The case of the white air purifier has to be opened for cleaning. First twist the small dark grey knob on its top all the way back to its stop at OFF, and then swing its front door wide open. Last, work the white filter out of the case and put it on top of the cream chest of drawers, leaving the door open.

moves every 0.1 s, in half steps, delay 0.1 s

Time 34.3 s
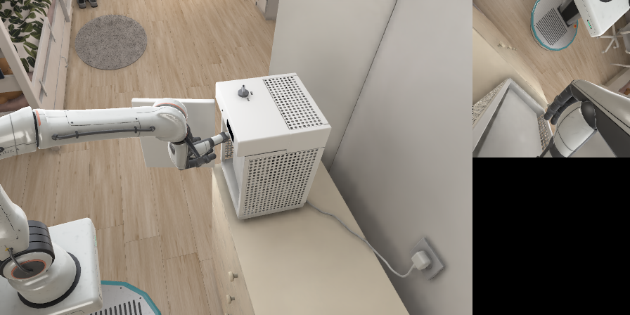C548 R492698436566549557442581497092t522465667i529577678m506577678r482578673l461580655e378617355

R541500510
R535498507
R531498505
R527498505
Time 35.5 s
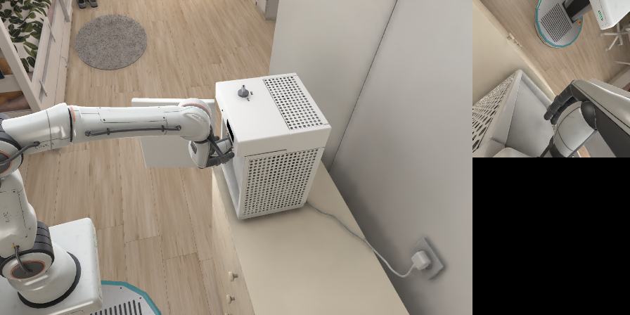C548 R505700440566548557442582497093t522464667i529577678m506577678r482578673l461580655e391619361

Rt501502501
Rt501505502
R492502497502500498500t500508503
R479506494503500492500t499509504
R465512491503500486500t498511505
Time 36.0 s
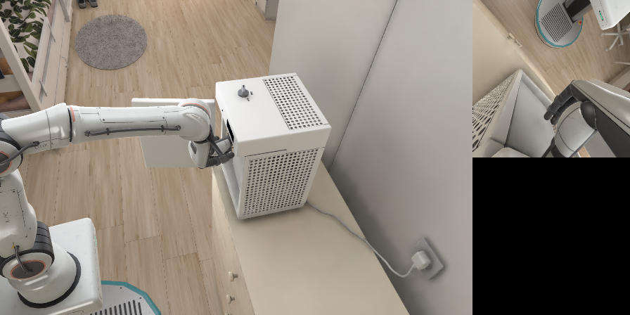C548 R505700440567548557443582497091t521465667i530577678m506577678r482578673l461580655e390619361

R457516490502500484500t499511505
R453522489504500483500t497508503
R453524491504500483500t496504501
R457524492502500484500
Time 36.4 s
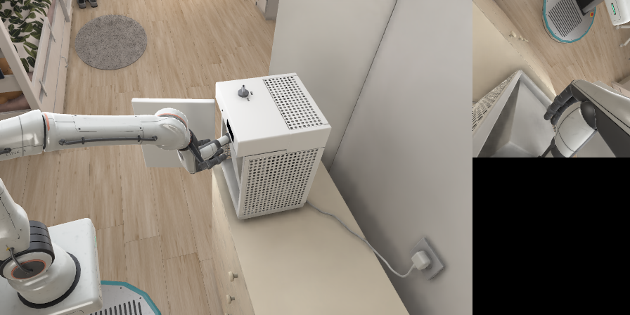C548 R496702438574534558457590501089t518468668i529577678m506577678r483578673l461580655e375617353

R463522494501498486500t499505502
R471518495501498490500t501506502
R477516494499498492500t501506502
R486506497500498496500t502506503
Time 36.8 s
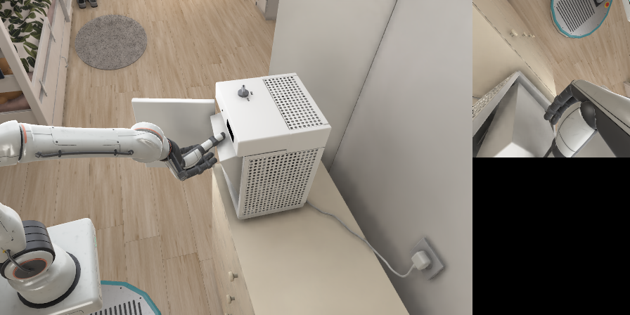C548 R490705437577525559467594503088t516468668i529577678m506577678r483578673l461580655e370617349

R492494497t504507504
R498484498t503505503
R500480498t499504501
R500478498t496504501
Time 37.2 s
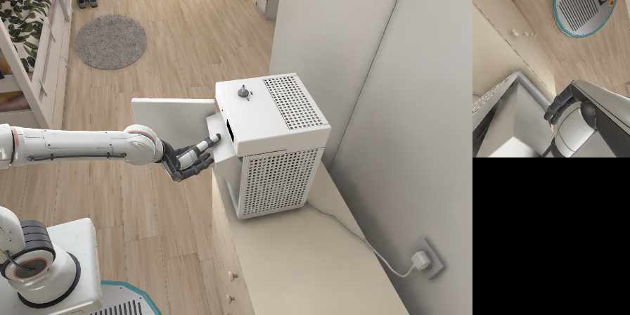C548 R487704437577523559469595503083t519473671i529577678m506577678r483578673l461580655e367618347

R498478496t500495498
R498484496t505492497
Rt506491497
Ri501498499
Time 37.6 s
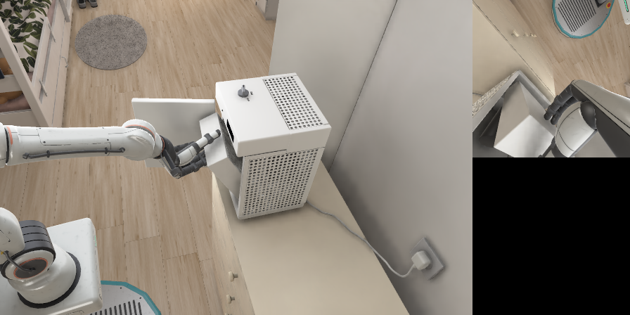C548 R487700436577524559469595503086t519470669i530578678m506577678r483578673l461580655e365618346

Rt501496498i501497498
hold
hold
R490494497495502509500i499500501
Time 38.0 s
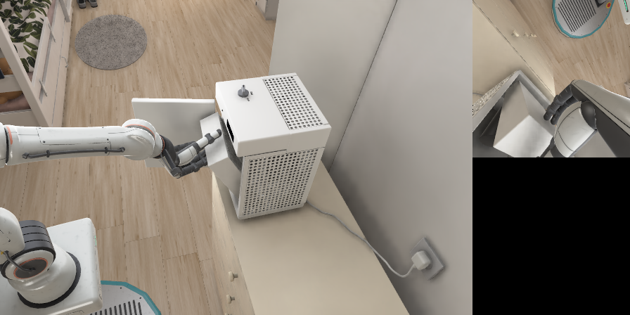C548 R487700436577524559469595503091t522465667i531576677m506577678r483578673l461580655e365618346

R482490496492502517500i498497500
R482486496488502523500i498499500
R483488496487502529500t500501500i499501501
R487488495485504532500i501504502
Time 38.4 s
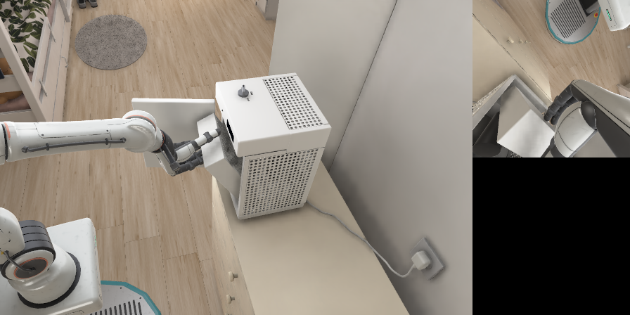C548 R483699435574535557459591498091t522464667i529575677m506577678r483578673l461580655e366618347

R494490497485504532500t500501501i502505502
R500492500487504531500t501502501i503503500
R506494499487502533500t501500500i503504500
R508496499487502533500t500497498i501499499
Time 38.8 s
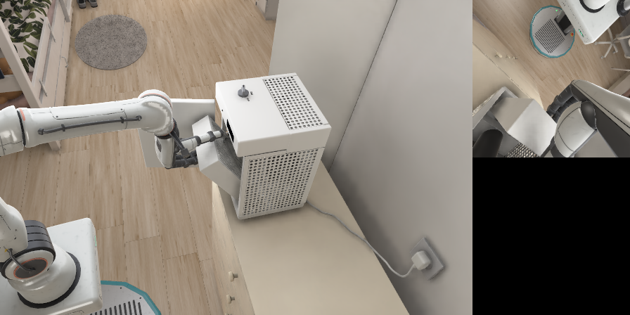C548 R481698435564557551438578490091t523467668i531581680m506578678r483578673l461580655e375617353

R510496501487504531500t499499500i498496499m499499500
R508496501488504525500t500501501m499498499
R506498501492502521500t500499500
hold
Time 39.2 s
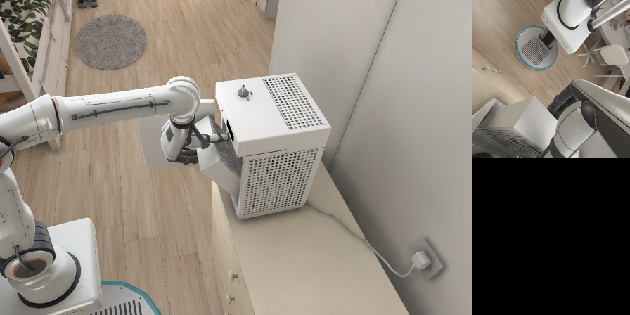C548 R482699435550575544422561485089t522468669i530578678m505577678r483578673l461580655e388618361

R502500498m501499499
R498498498500500500500m502500500
hold
Rm501501501
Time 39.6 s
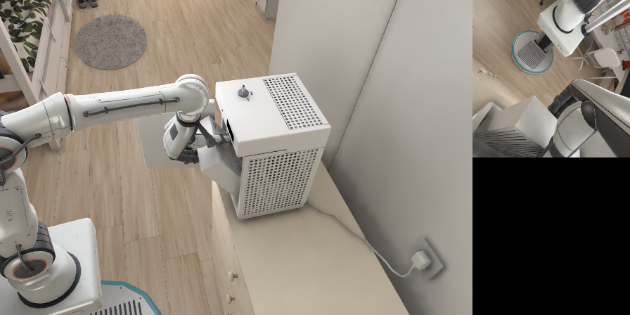C548 R482699435546578542419556484089t523467669i530577678m506577677r483578673l461580655e391619363

Rt499516507m500501501
R500498496t496518506m499501501
Rt495529508m498500500
Rt494530506m499499500
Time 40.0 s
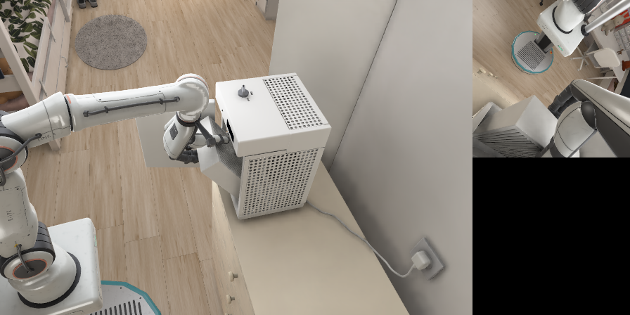C548 R482699435546578542419556484077t521480673i530577678m506578679r482578673l461580655e391619363

Rt488527503m500498499
Rt487527502i500494498m501494496r500495498
Rt486528501i500490497m501490495r501489496
Rt487528500m501488495
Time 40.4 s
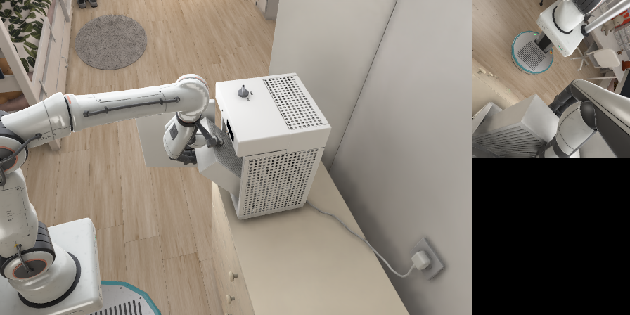C548 R482699435546578542419556484064t512498677i530582680m505584681r481585675l461580655e391619363

Rt490527501
Rt495526501r501488495
hold
hold
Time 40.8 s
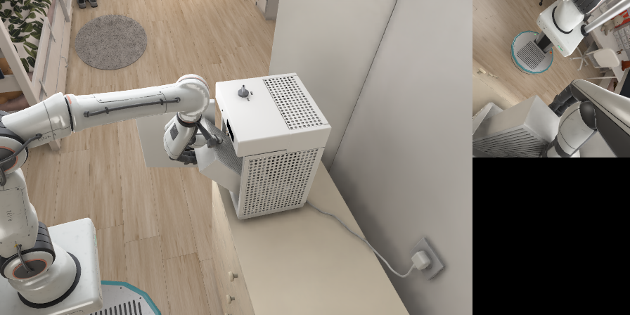C548 R482699435546578542419556484062t507500677i531582680m505585681r480587676l461580655e391619363

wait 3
R498496500
hold
R498498498
R498498498
R496496498
R490482497
R479468492
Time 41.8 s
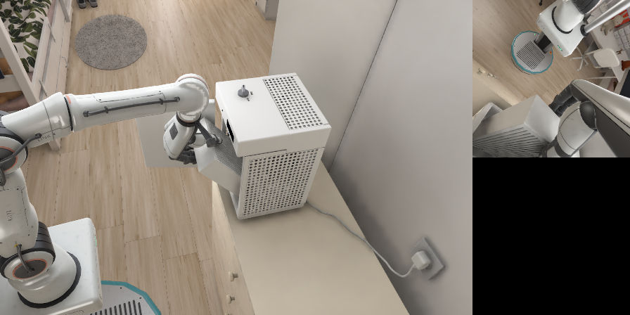C548 R482699435546579542418556484062t508500677i531582680m505585681r480587676l461580655e391619363

R456458480500496498500
R432456466500494498500
R415458456500492500500
R411466448500490500500
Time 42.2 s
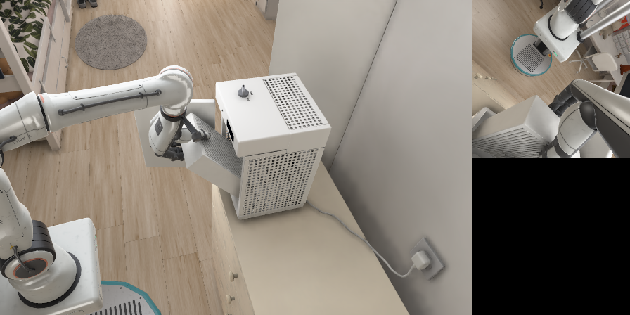C548 R471690430545578544420556482062t507500677i531582680m505585681r480587676l461580655e383618358

R421478435500488500500
R438488420498486500500
R477500406492480501500
R514508398484468500500
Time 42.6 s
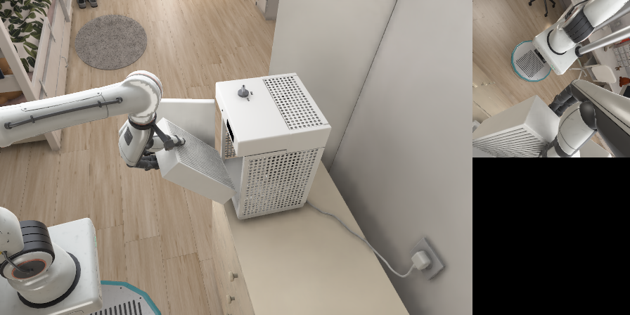C548 R455686416541578548422557473062t507500677i531582680m505585681r480587676l461580655e365618347

R540514398478458500500
R551516401476450498500
R555512408476446498500
R560508416478444498500
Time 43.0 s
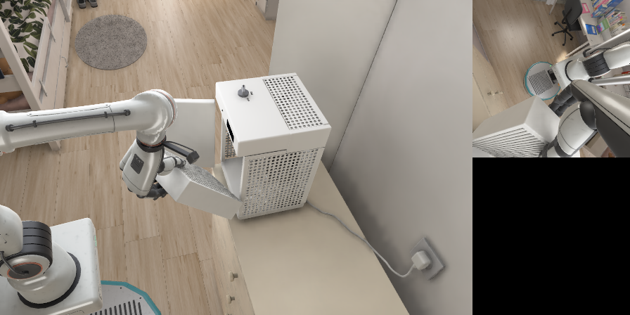C548 R462689394525584548438552441062t507500677i531582680m505585681r480587676l461580655e366618350

R567506425478444498500
R574504435480444496500
R579502444480442496500
R586498452480442496500
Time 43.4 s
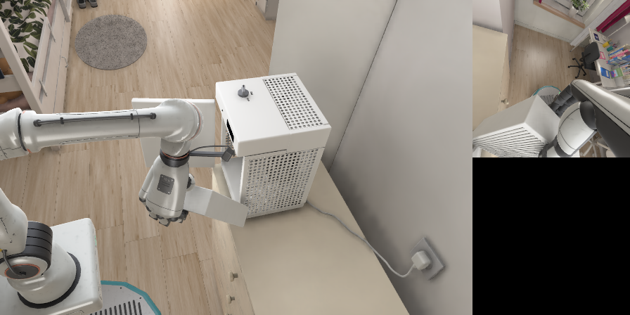C548 R475691379506591541469541414062t508500677i531583680m505585681r480587676l461580655e377617354

R592496459482442496500
R597496464482442498500
R604494472482442498500
R608492477484444498500
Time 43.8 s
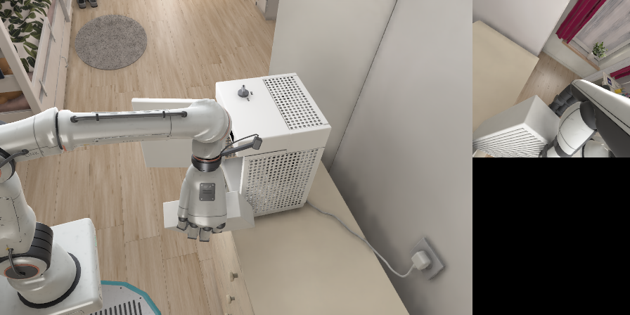C548 R497690369488596524516525405062t507500677i531582680m505585681r480587676l461580655e395619359

R609488481484448498500
R611488485483450496500
R612490493485452495500
R612490497486454497500
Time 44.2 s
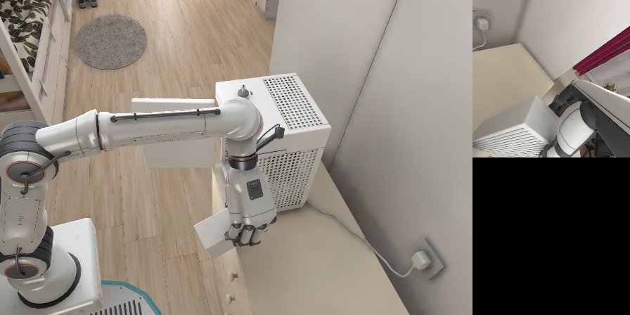C548 R518688365482598508547515413062t507500677i531582680m505585681r480587676l461580655e407623361

R610490497486454497500
R610492497484456498500
R610494497484456498500
R608498498484456498500
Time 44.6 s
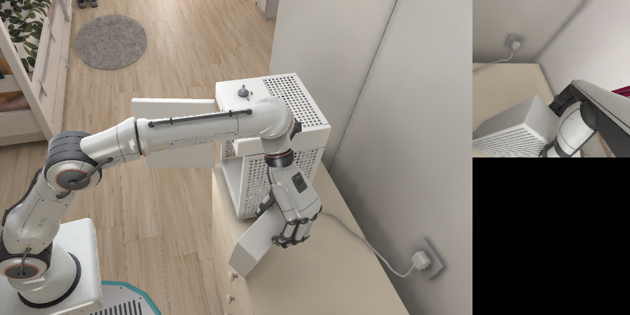C548 R542687364481598489573507432062t507500677i531582680m505585681r480587676l461580655e424632365

R602502494482456498500
R592510493482460498500
R562524494488474497500
R530534495494486497500
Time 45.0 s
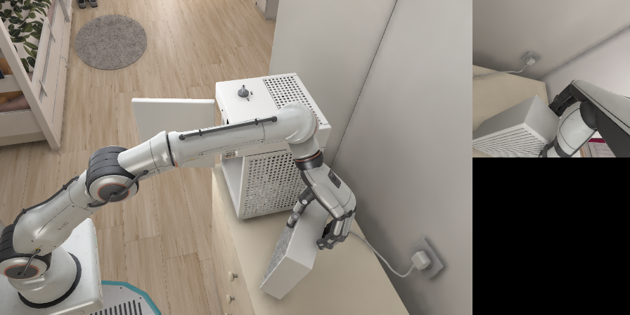C548 R563688362486595471590500457062t507500677i531582680m505585681r480587676l461580655e440646368

R508530497
R500522498
R500514498
hold
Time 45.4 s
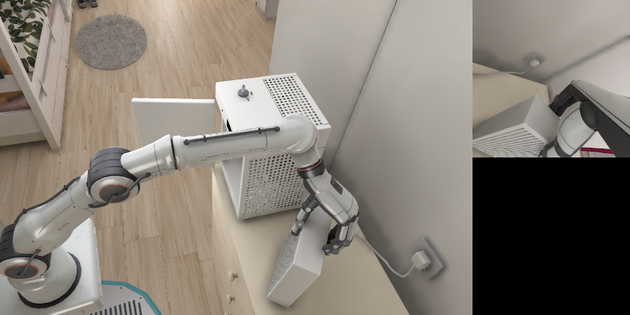C548 R565695362488594469592499460062t507500677i531582680m505585681r480587676l461580655e440647368

hold
hold
R498498500500500498500
R496496500498500496500
